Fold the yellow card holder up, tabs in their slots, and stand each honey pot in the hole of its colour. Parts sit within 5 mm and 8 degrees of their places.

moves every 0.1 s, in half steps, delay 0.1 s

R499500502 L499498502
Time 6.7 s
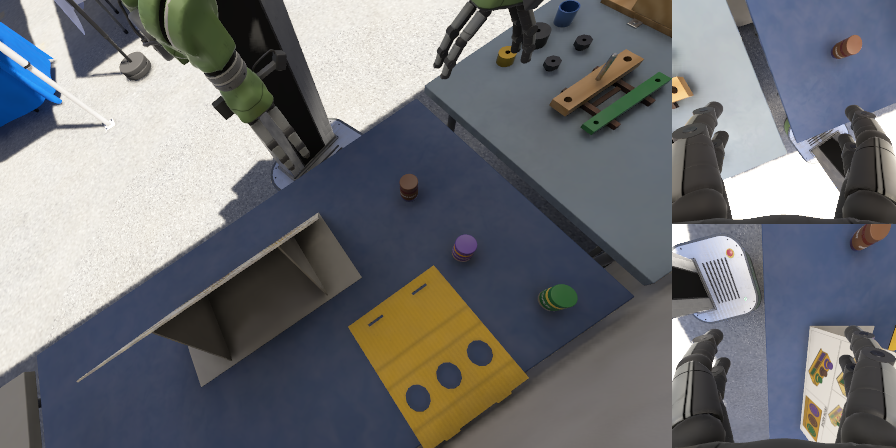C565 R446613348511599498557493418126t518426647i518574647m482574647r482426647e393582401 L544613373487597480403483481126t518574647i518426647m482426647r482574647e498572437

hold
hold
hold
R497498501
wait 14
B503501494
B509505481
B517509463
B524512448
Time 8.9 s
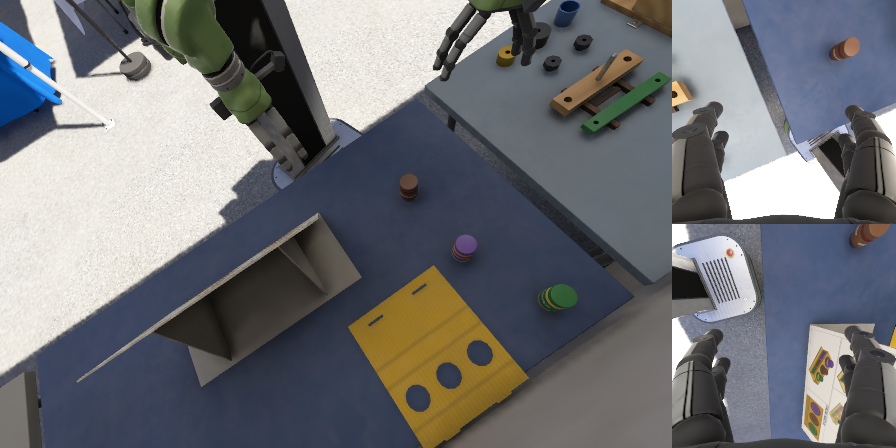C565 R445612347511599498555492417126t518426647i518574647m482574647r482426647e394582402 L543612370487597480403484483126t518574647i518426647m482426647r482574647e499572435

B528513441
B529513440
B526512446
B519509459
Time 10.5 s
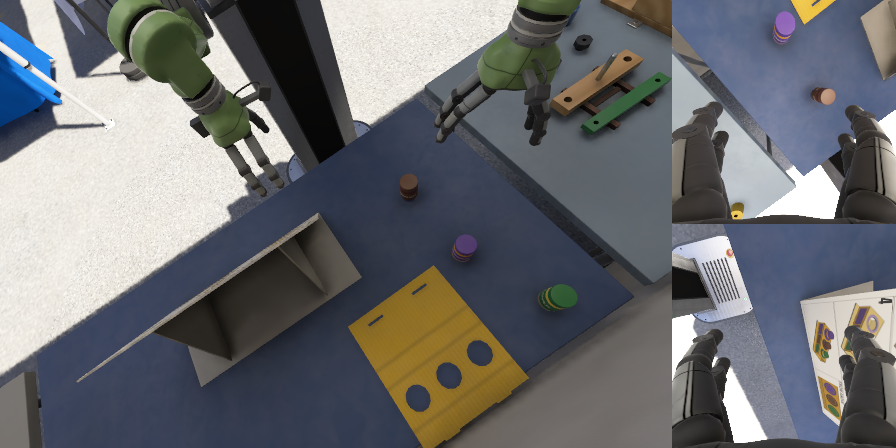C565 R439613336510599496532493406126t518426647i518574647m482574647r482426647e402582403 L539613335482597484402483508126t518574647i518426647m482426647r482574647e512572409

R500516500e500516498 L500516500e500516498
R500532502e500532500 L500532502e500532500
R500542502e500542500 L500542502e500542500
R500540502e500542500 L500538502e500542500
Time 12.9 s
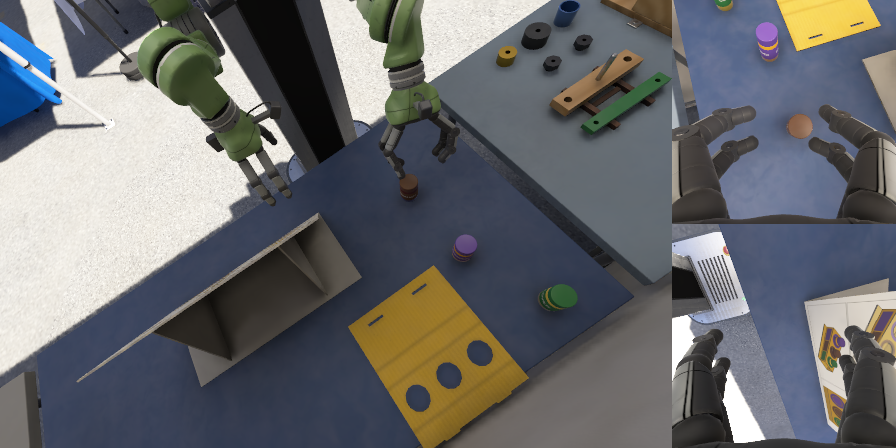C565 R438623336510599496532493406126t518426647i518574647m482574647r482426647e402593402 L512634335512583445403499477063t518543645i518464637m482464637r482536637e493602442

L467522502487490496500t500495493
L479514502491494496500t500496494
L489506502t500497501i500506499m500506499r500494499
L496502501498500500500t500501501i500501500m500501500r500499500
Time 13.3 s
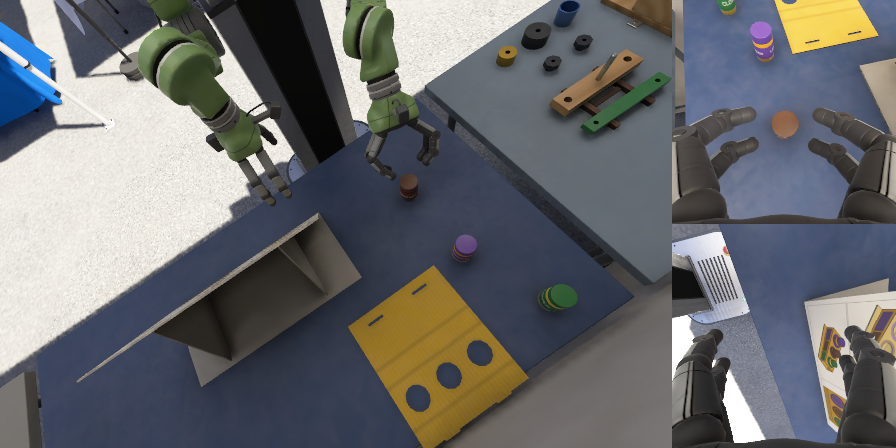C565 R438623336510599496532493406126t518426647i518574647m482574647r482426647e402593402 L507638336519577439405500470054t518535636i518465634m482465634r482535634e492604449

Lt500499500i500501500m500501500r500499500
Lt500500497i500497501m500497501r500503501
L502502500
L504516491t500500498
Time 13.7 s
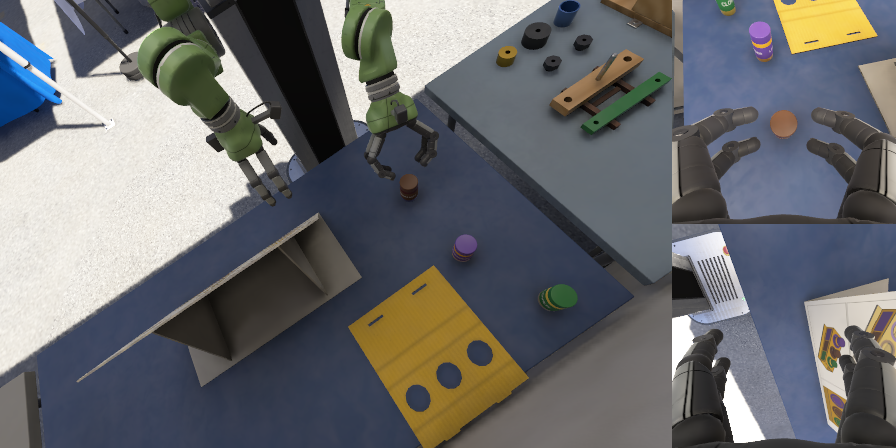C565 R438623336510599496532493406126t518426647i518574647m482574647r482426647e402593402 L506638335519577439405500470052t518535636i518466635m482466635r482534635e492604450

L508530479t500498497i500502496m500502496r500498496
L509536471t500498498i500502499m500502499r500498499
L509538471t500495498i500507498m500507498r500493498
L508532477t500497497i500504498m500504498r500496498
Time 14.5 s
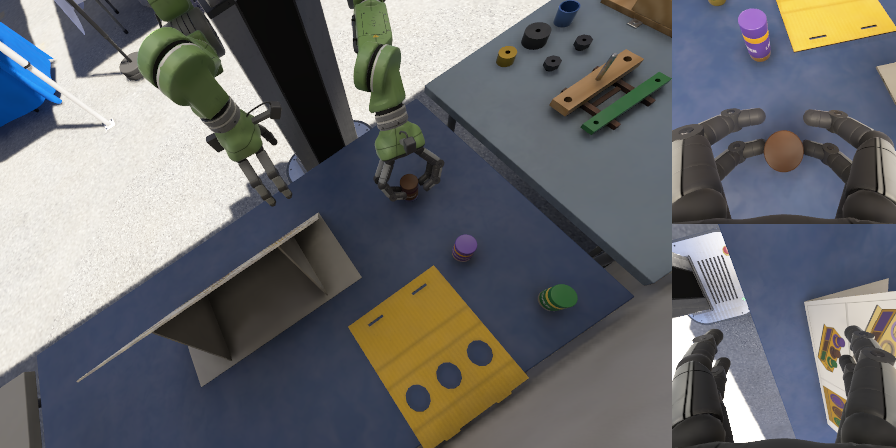C565 R438623336510599496532493406126t518426647i518574647m482574647r482426647e402593402 L509649327519577439405500470032t518524630i518476631m482474631r482526631e493607442

Lt500498500
Lm500500499
Lt500503500i500501499m500502499r500498499
L502490502t500500499i500506497m500508497r500492498
L508470503t500495497i500512494m500514495r500486495
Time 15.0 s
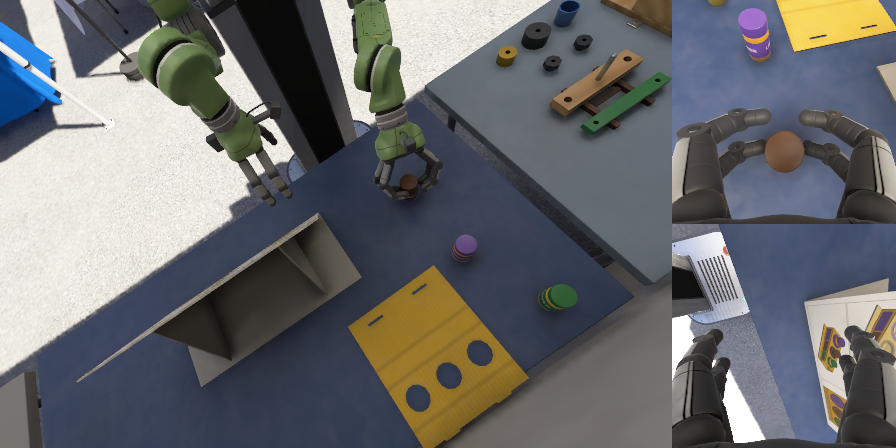C565 R438623336510599496532493406126t518426647i518574647m482574647r482426647e402593402 L509649327519577439405500470026t518522631i518480631m482474631r482527631e493607442

L524460511500498500500t500491495i500514492m500517492r500483492
L553470520i500510495r500484493
L576486528500498500500t500497499
L586494530t500501501i500500502m500514494r500486494
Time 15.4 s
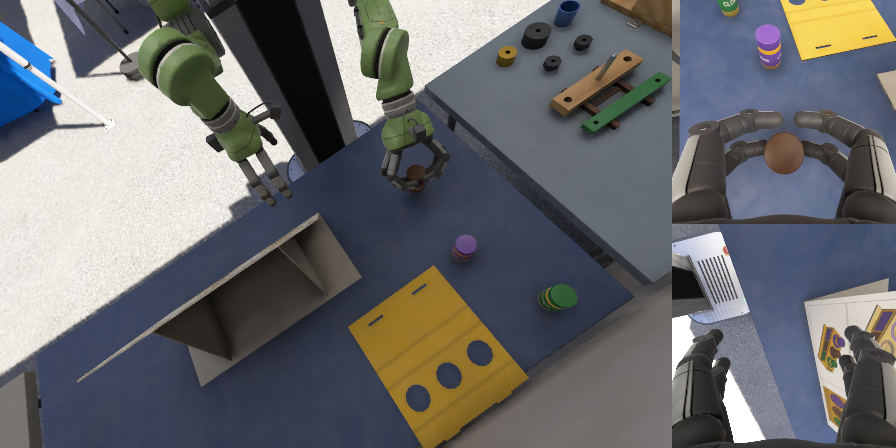C565 R438623336510599496532493406126t518426647i518574647m482574647r482426647e402593402 L515643329520577439405500469006t518515626i518493624m482476630r482525630e492606443

L588496530500496500500t500506505i500486507m500504501r500495501
L588498532r500494501
L578504531m500505500r500493500
L559518523500498498500m500507499r500491499
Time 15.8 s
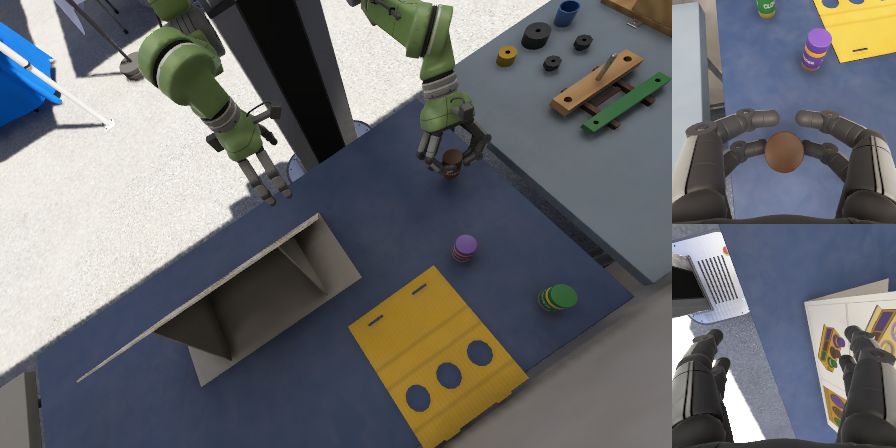C565 R438623336510599496532493406126t518426647i518574647m482574647r482426647e402593402 L534642336520577439405499468018t518519630i518485629m482475632r482525632e491605444

L534528512m500508498r500491498
L515530507m500509497r500490497
L504522503m500510496r500490496
L500510502m500511496r500489496
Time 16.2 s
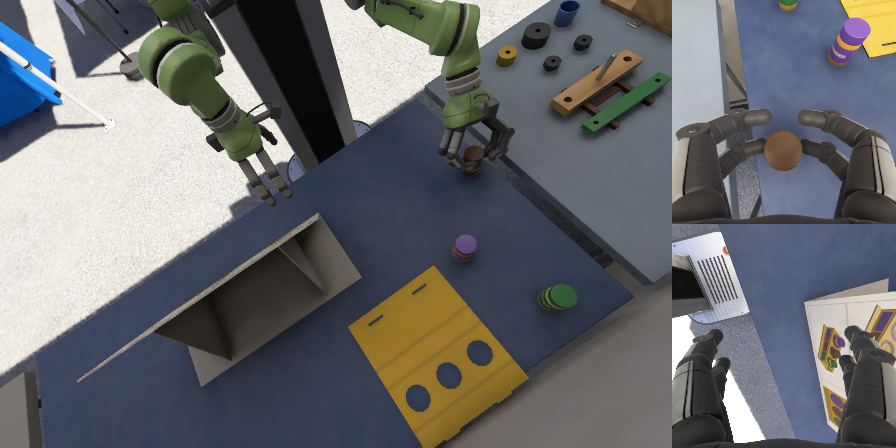C565 R439623336510599496532493406126t518426647i518574647m482574647r482426647e402593402 L543648339521577439405500467024t518520631i518480630m482475633r482524633e491607443

Lm500512496r500489495
Lm500513495r500488495
Lm500514494r500487494
Lt500506500i500493501m500508495r500494495
Lt500512501i500488500m500501495r500500495
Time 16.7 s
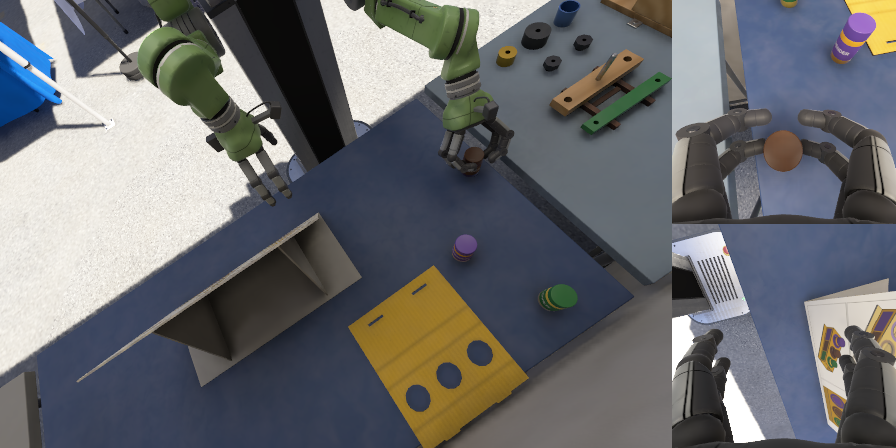C565 R438623336510599496532493406126t518426647i518574647m482574647r482426647e402593402 L543649339521577439406500467024t518520631i518480630m482475632r482524632e491607443

Lt500513503i500486504m500497500r500504500
Lm500495502r500506502
Lm500494504r500507504
Lm500494503r500507503
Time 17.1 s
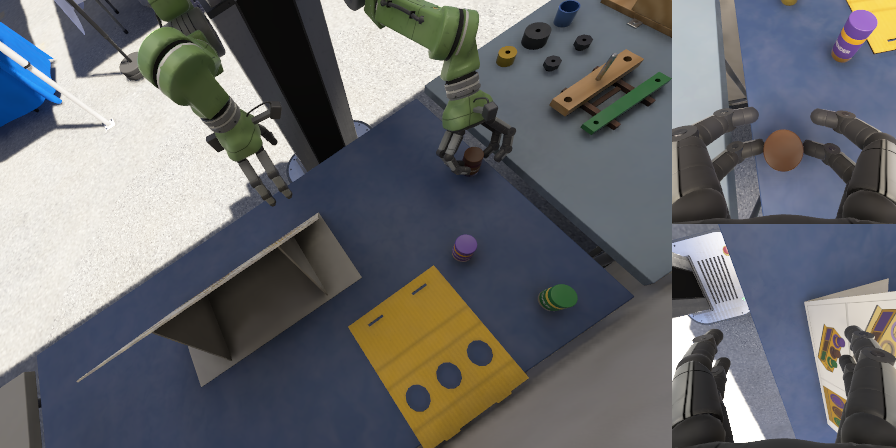C565 R438623336510599496532493406126t518426647i518574647m482574647r482426647e402593402 L543649339521577440406500467051t518534634i518466634m482472632r482529632e491607443

Lm500495502r500505502
Lm500496501
L498488502
L497468506
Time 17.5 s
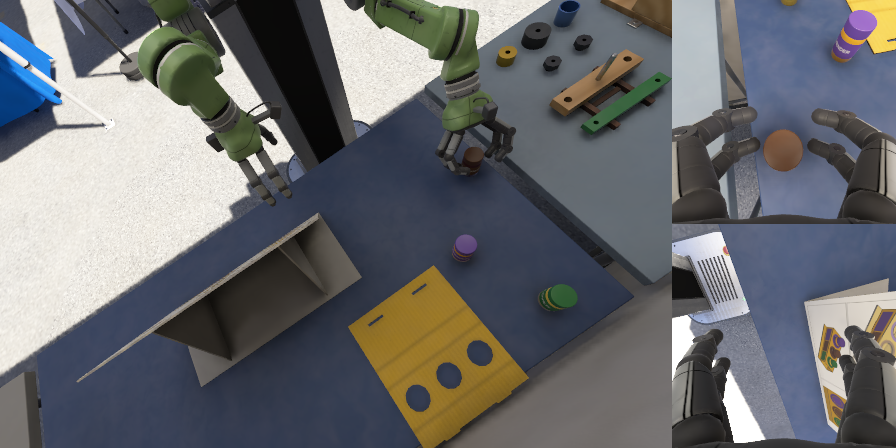C565 R438623336510599496532493406126t518426647i518574647m482574647r482426647e402593402 L543649339521577439406500467053t518534634i518466634m482466634r482534634e491607443

L494452499
L487448481
L480458456498500500500
L475478426e524502449
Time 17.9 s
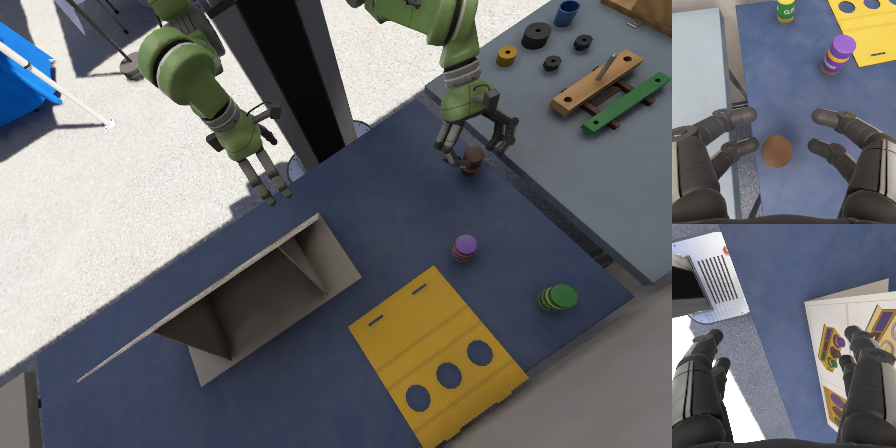C565 R438623336510599495532493406126t518426647i518574647m482574647r482426647e402593402 L542640338521577439406500467053t518534634i518466634m482465634r482535634e492605442

L470494407498500500500e524504433
L469498403498500500500e521498429
Re500498500 L469498403496500499500e516494426
L467498402
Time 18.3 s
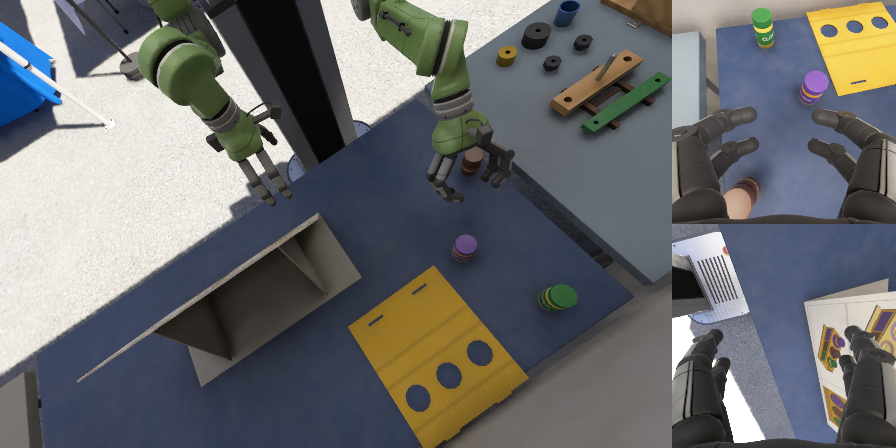C565 R439623336510599496532493406126t518426647i518574647m482574647r482426647e402593402 L535638317522576438406500467053t518534634i518466634m482465634r482535634e497605429

L471502415
L479508437498500500500
L487510461
L493506484
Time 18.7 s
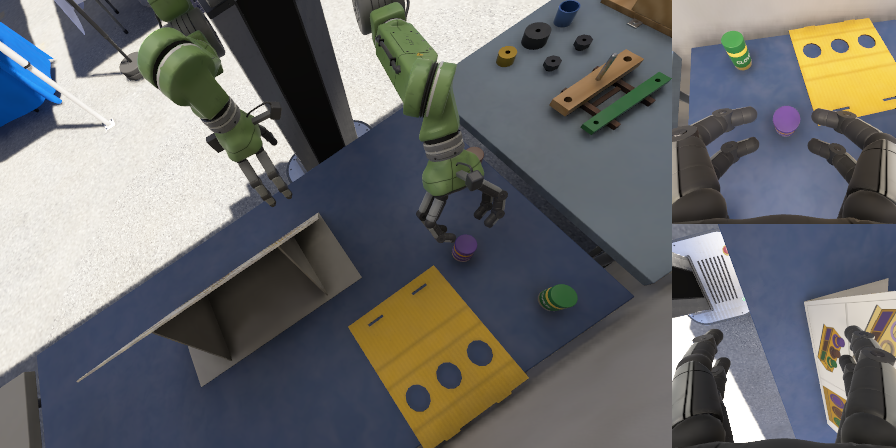C565 R438623336510599496532493406126t518426647i518574647m482574647r482426647e402593402 L530639300522575438406500467053t518534634i518466634m482465634r482535634e499603414

hold
hold
hold
hold
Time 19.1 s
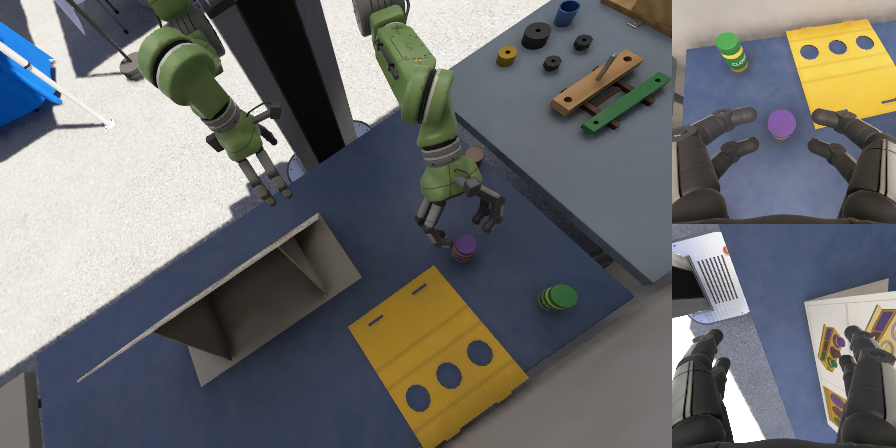C565 R438623336510599496532493406126t518426647i518574647m482574647r482426647e402593403 L529639299522575437406500467053t518534634i518466634m482465634r482535634e499602413

L506514489498500500500
L512526478t500498498i500502496m500503496r500497496
L513532474i500502499m500503499r500497499
L511530474t500495498i500507499m500507499r500493499
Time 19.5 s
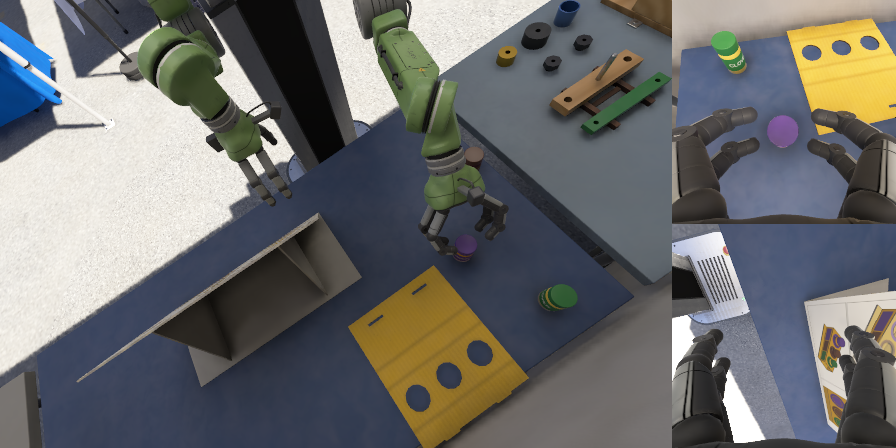C565 R438623336510599496532493406126t518426647i518574647m482574647r482426647e402593402 L531643295522574437406500467050t518533633i518467633m482467632r482533632e500603410

L508526479t500496498i500504498m500504498r500496498
L504518487t500491499i500509498m500508498r500492498
L503508494t500492499i500508498m500507498r500493498
L500500500498502500500t500493500i500505500m500505500
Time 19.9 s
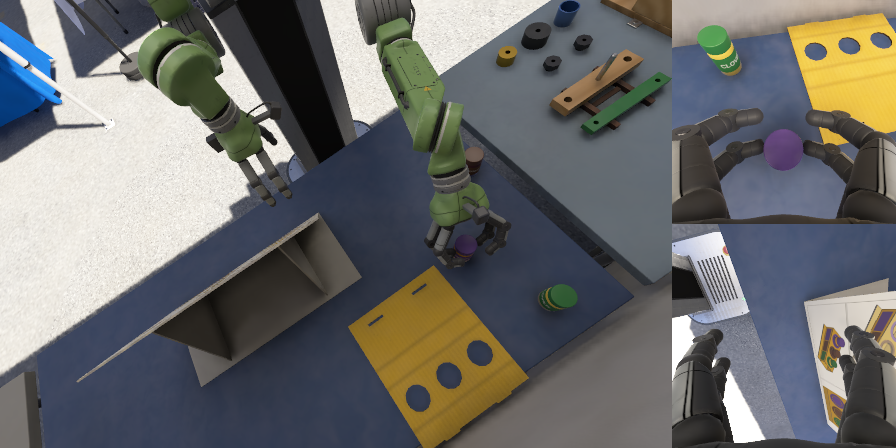C565 R438623336510599496532493406126t518426647i518574647m482574647r482426647e402593403 L533649291522574437406500467040t518528631i518472631m482472631r482528631e501602406

Li500505500m500499500r500500499
L500498502500500500500t500499500r500501500
Lt500499500
Lt500502499i500503499m500504499r500496499
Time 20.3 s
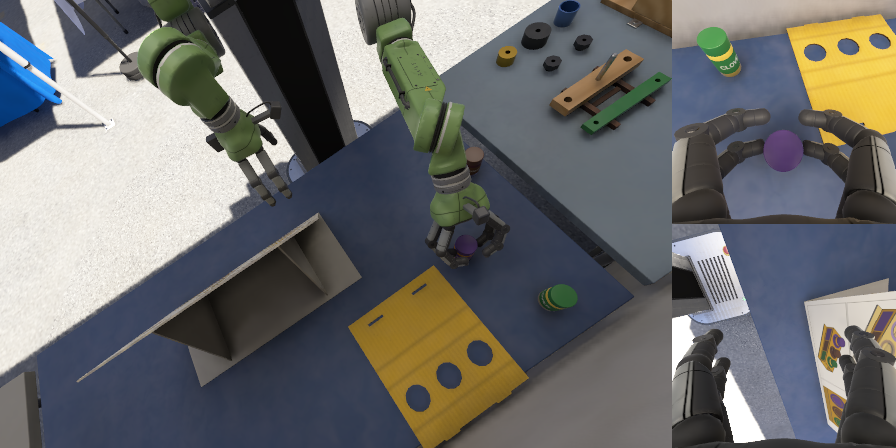C565 R438623336510599496532493406126t518426647i518574647m482574647r482426647e402593403 L533649290522574436406500467026t518521631i518479631m482473631r482526631e501602405

L501494504t500498497i500508496m500510496r500490496
L505476505t500494496i500513493m500516493r500485493
L517460507500498500500t500492496i500513493m500517492r500484492
L545464518500496500500t500495498i500508496m500516493r500485493
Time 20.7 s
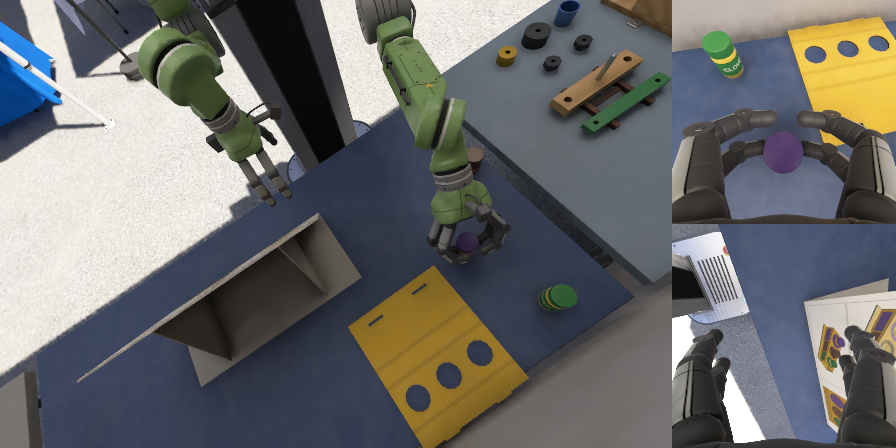C565 R438623336510599496532493406126t518426647i518574647m482574647r482426647e402593403 L534646291522574436406500467013t518518628i518489626m482475630r482524630e501602406

L572482529500494500500i500503500r500485494
L583492534500492500500t500501501i500499502m500514494r500486495
L587496534500492500500t500506504i500486507m500505501r500495501
L587496534500492500500
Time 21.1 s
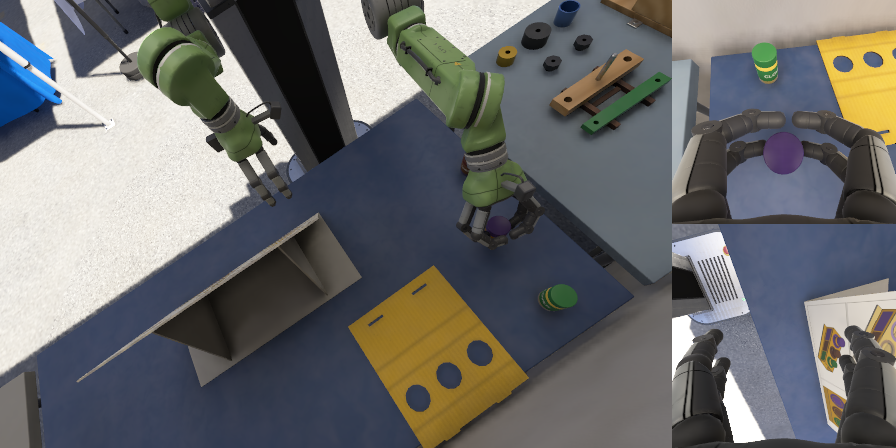C565 R438623336510599496532493406126t518426647i518574647m482574647r482426647e402593403 L547642296524574438407500463005t518514626i518493625m482476630r482524629e505601407

L581500533500492500500t500504503m500507500r500494501
L562514526500494498500r500492499
L541526518500496498500m500509497r500491498
L521528510m500510497r500490497
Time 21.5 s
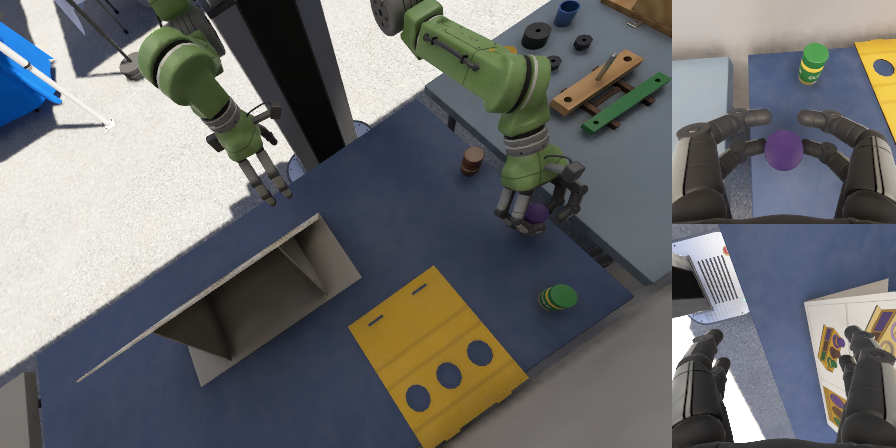C565 R439623336510599496532493406126t518426647i518574647m482574647r482426647e402593403 L565645303528574439409500458024t518520631i518480631m482475633r482525633e510601409

L506524503r500490497
L500514502m500511496r500489496
Lm500512496r500488496
Lm500513495r500487495
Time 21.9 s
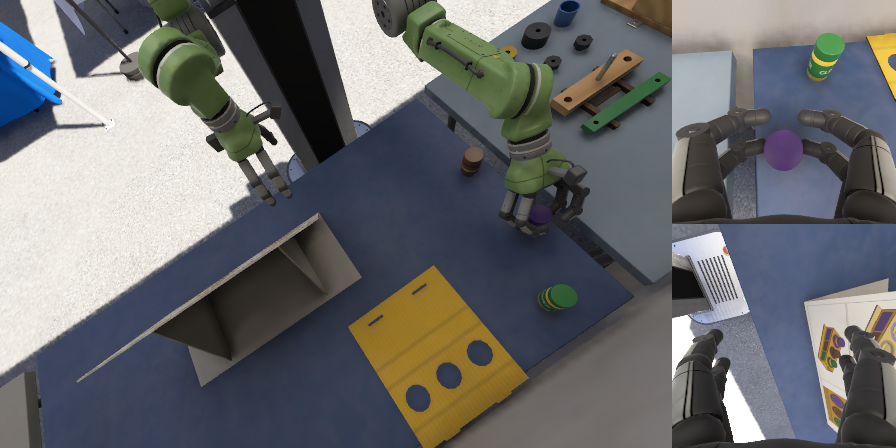C565 R438623336510599496532493406126t518426647i518574647m482574647r482426647e402593403 L567648303528574439409500458024t518520631i518480631m482475633r482524633e511602409

Lm500514494r500487494
Lt500505500i500495500m500510495r500491495
Lt500510500i500490500m500504495r500497495
L497502504t500514504i500486504m500498500r500503500
Lm500496502r500505502
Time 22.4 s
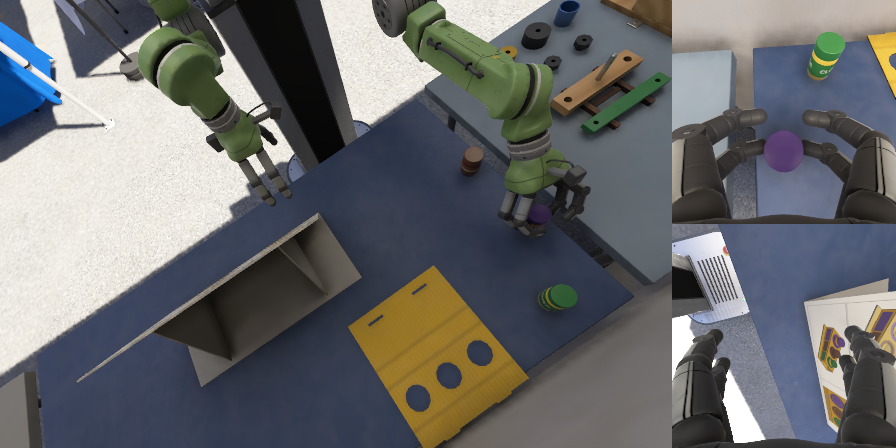C565 R439623336510599496532493406126t518426647i518574647m482574647r482426647e402593403 L567649303528574439409500458037t518527631i518474631m482475631r482525631e511602409

Lm500494503r500506503
Lm500494503r500506503
Lm500494502r500506502
Lt500499499m500495501
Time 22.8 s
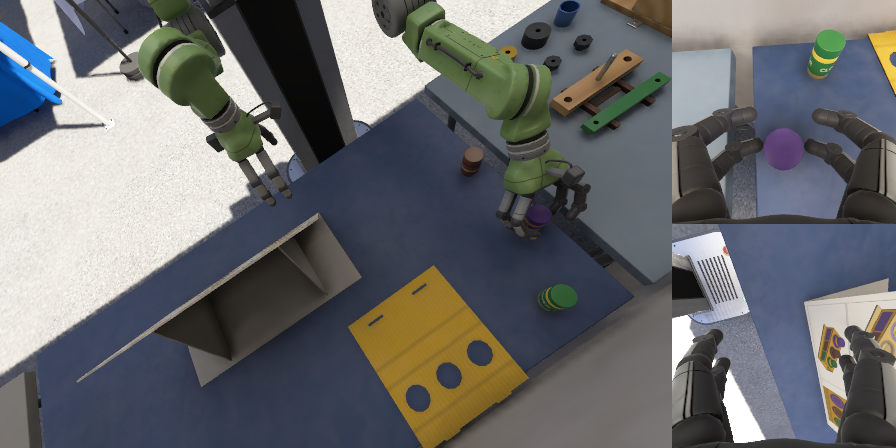C565 R439623336510599496532493406126t518426647i518574647m482574647r482426647e402593403 L567649304528574439409500458053t518535635i518466635m482469634r482532634e511602409

L500492502
L497474504
L493456505t500501501
L476446500498500500500t500501501
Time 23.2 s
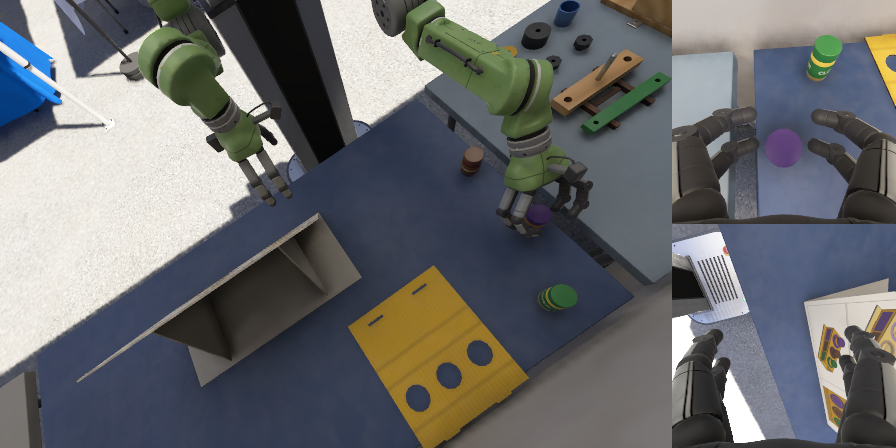C565 R439623336510599496532493406126t518426647i518574647m482574647r482426647e402593403 L567645304529574439409500458052t518534634i518466635m482465635r482535635e511602409

L457450488
L434470470498500500500
L418490457496502499500
L415504454494502499500
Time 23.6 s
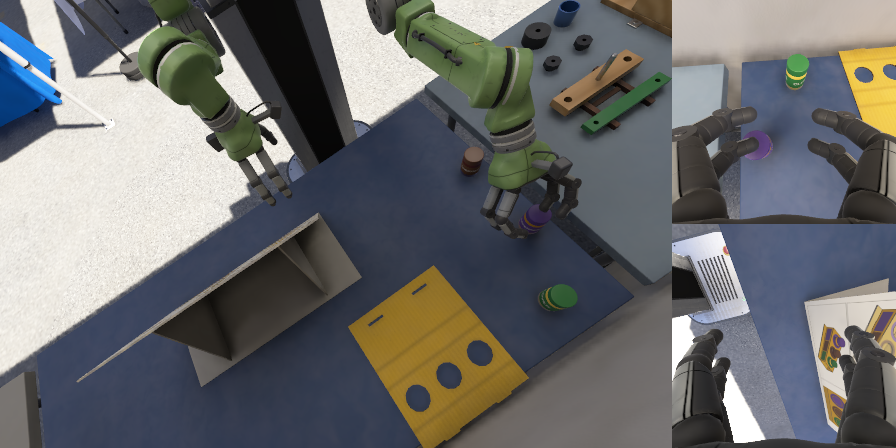C565 R438623336510599495532493406126t518426647i518574647m482574647r482426647e402593403 L555637299529573438409500458053t518535635i518466635m482465635r482535635e508600409

L418512457494502497500
L422518459496502497500
L426522462496502499500
L430524463496502499500
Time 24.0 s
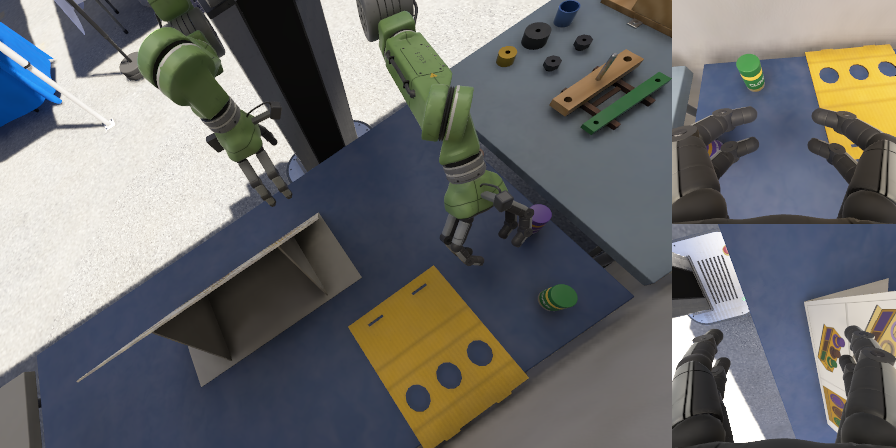C565 R438623336510599496532493406126t518426647i518574647m482574647r482426647e402593402 L538641289529571435409500459053t518535635i518466635m482465635r482535635e502601405

L430526463496502499500
L430526463496502499500
L431526465496502499500
L433524465496502499500
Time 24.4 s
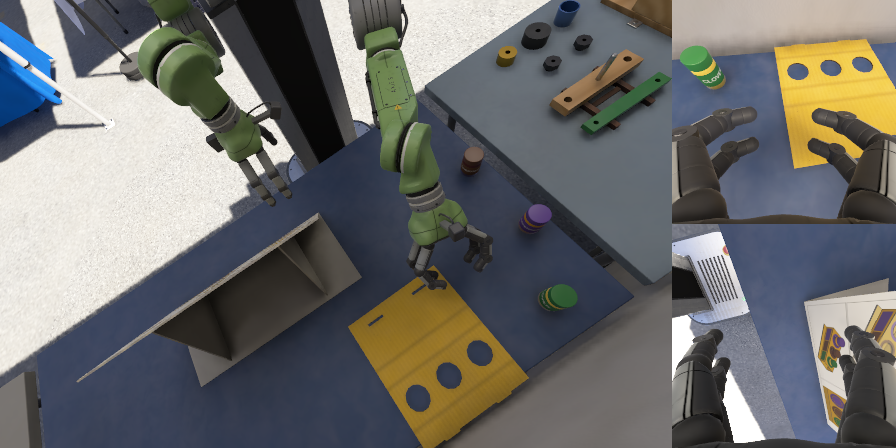C565 R438623336510599496532493406126t518426647i518574647m482574647r482426647e402593403 L523646281529569433408500460053t518535635i518466635m482465635r482535635e497600400

L437522468496502499500
L453516477
L470512486498500500500
L485504495
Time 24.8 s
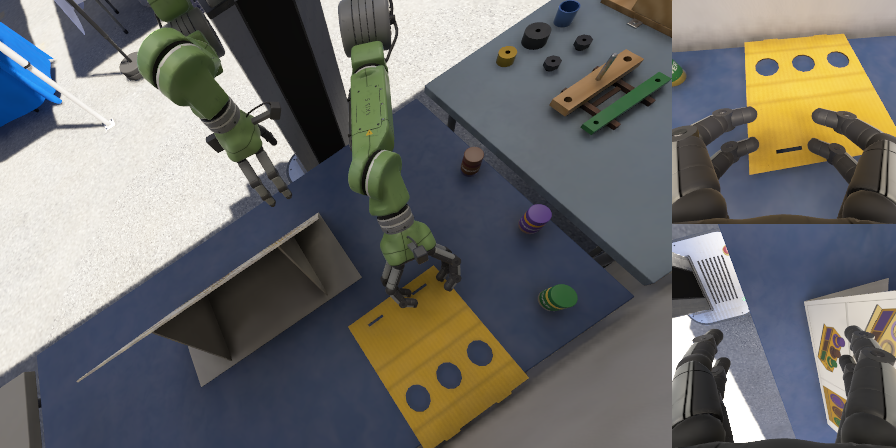C565 R438623336510599496532493406126t518426647i518574647m482574647r482426647e402593403 L511651274529567432408500460053t518535635i518466635m482465635r482535635e493599394

hold
L502498502
hold
hold
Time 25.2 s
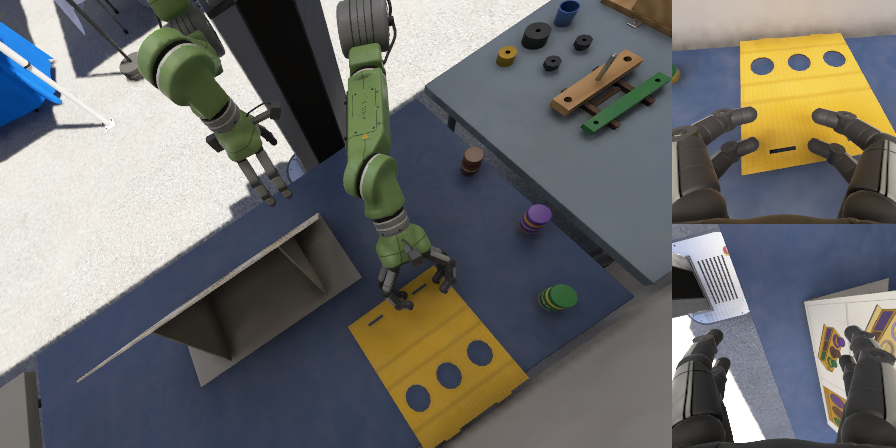C565 R438623336510599496532493406126t518426647i518574647m482574647r482426647e402593403 L510652274529567432408500460053t518535635i518466635m482465635r482535635e492599393

hold
hold
L501496504
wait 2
L500500498
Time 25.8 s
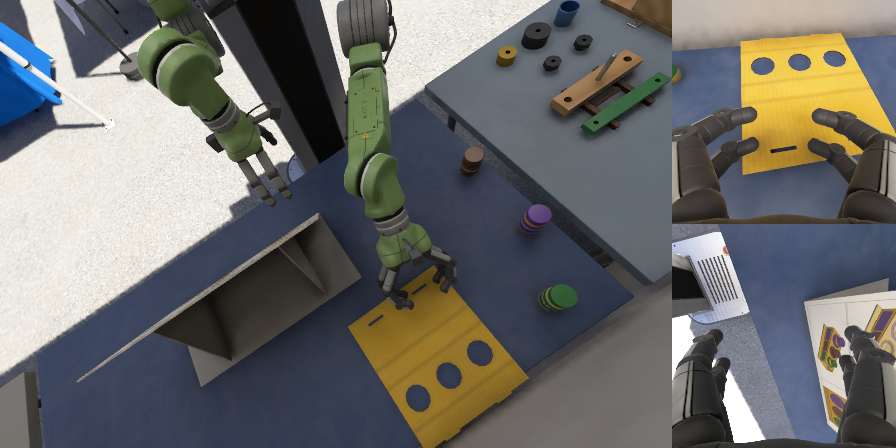C565 R438623336510599496532493406126t518426647i518574647m482574647r482426647e402593403 L510651274529567432408500461053t518535635i518466635m482465635r482535635e492599393

L504512487
L508524477
L511528474
L510524477
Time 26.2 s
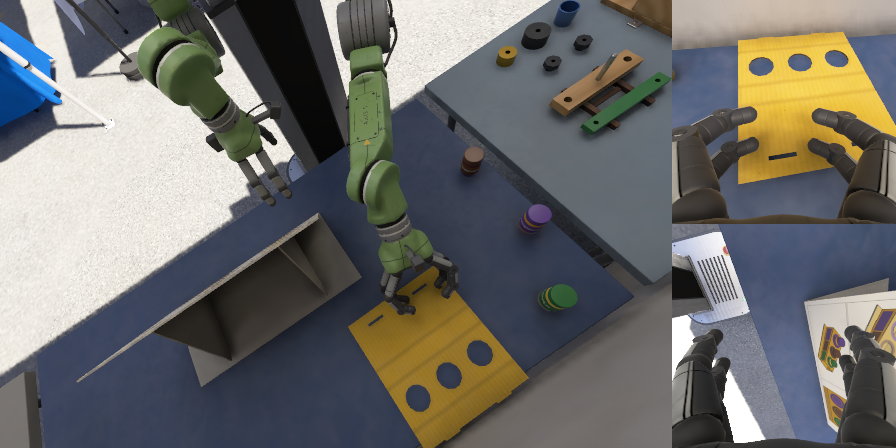C565 R438623336510599496532493406126t518426647i518574647m482574647r482426647e402593403 L511654271529567432408500460053t518535635i518466635m482465635r482535635e492598390

L506516489
L504512501
L507512507500502498500
L516512515r500501501
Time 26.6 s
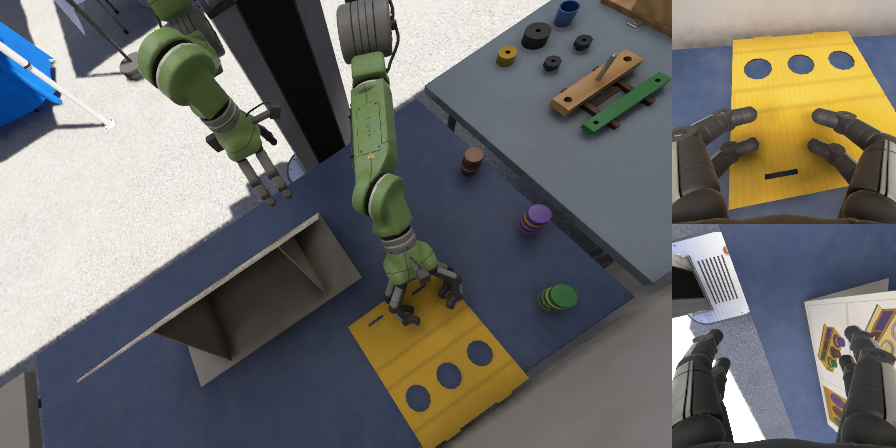C565 R438623336510599495532492406126t518426647i518574647m482574647r482426647e402593403 L512657267529567431408500460053t518535635i518466635m482465634r482534634e493595385

L528512525500504500500m500499501
L539512533502506500500
L545514541502508498500r500497501
L549514544502510498500m500497502r500496500
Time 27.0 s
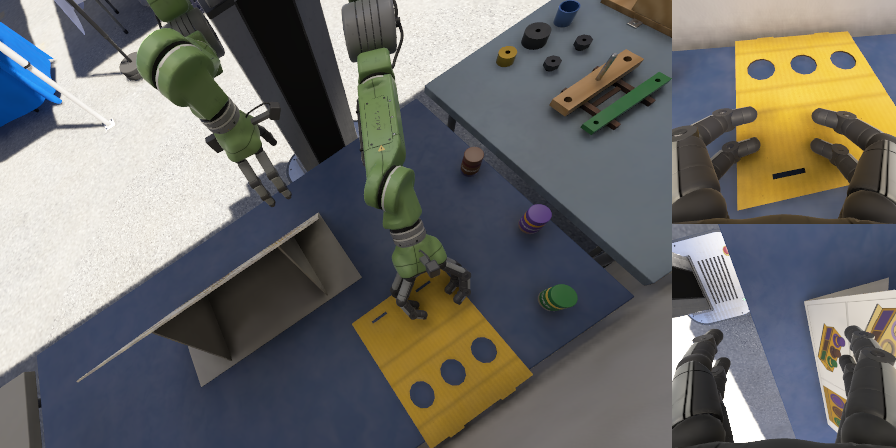C565 R438623336510599496532493406126t518426647i518574647m482574647r482426647e402593402 L517657270527566430407499463053t518535635i518466635m482467634r482538635e496598389

R502498502 L547512543502512498500
L539514540502512498500r500495500
L528514534502512498500m500496502r500496500
L519514528502508498500m500495502
